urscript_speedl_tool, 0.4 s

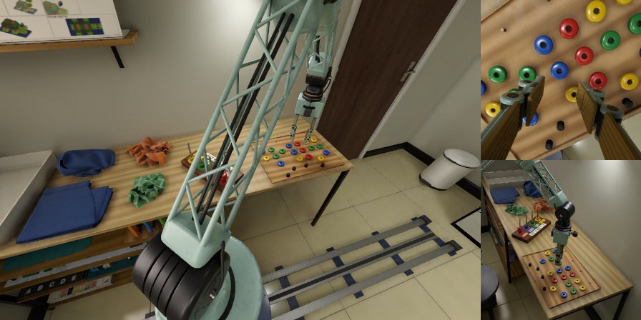R 331 604 797, -2 100 -2, 93 1 -36, 54. Base. Head -108 44. Camera 727, 0 69 72, 100 0 0

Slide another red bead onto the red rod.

speedl(in_tool([0.099, 0.082, 0.102, 0.00, 0.01, 0.22]), a=5)
rq_move(176)
set_base([0.000, 0.000, 0.000])
set_head([0.00, 0.00])
